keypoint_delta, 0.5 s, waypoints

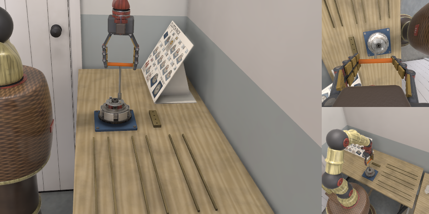R -123 490 1351, 0 100 0, -100 0 -7, 93. Base. Camera 1544, 3 44 90, 100 -6 0

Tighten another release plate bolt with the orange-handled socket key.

R500487501491500498509501499 B500500500
